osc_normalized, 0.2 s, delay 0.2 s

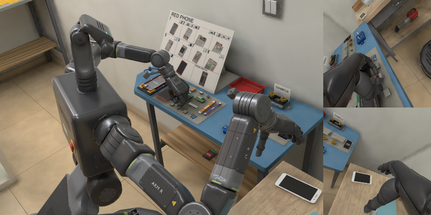R 430 -425 247, 0 0 -100, 100 0 0, 96, tips 15 -12 123, 21 106 124, 4 106 125, -13 107 122, -28 104 102. L 424 174 22, 1 0 -100, -24 97 0, 1, tips 18 -34 106, 19 -57 108, 6 -44 68, -10 -40 61, -21 -40 55. Base. Camera -128 -988 993, 30 74 -60, 88 -45 -12

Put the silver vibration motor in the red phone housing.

[0.000, 0.000, 0.000, 0.000, 0.000, 0.000, -1.00, 0.000, 0.000, 0.000, 0.000, 0.000, 0.000, 0.000, 0.000, 0.000, 0.000, 0.000, 0.000, 0.000, 0.000, 0.000, -0.003, 0.000, 0.000, 0.000, 0.000, 0.000, 1.00, 0.000, 0.000, 0.000, 0.000, 0.000, 0.000, 0.000, 0.000, -0.011, 0.000, -0.005, -0.009, -0.001, -0.002, -0.007, 0.000, 0.000, 0.000]
